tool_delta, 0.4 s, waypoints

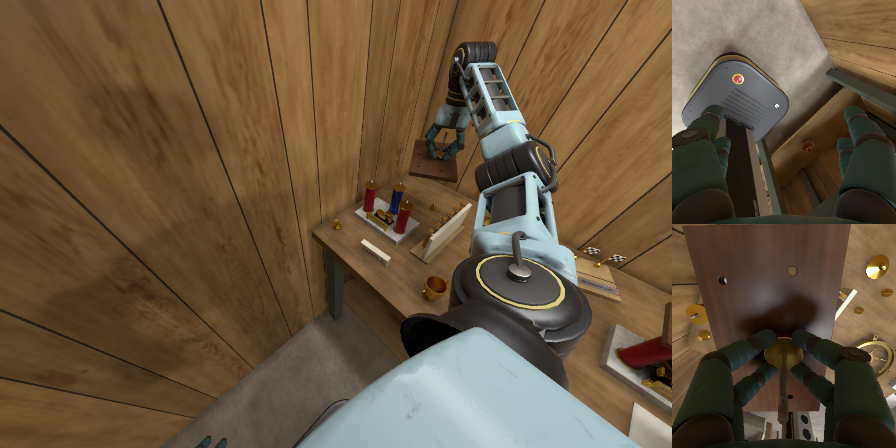R 303 316 608, 0 100 1, 95 0 -32, 14, tips 19 -15 130, 19 15 130, -19 15 130, -19 -15 130. L -254 665 -57, 21 92 33, 4 -34 94, 112, tips 19 66 131, 19 -66 131, -19 -66 131, -19 66 131. Base. Head -42 45. Camera 1374, 0 71 71, 100 0 0

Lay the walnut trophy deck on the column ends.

R494474519499500553486t499517492i502473486m502472484r502527485 L500500500500500500500 B500500500
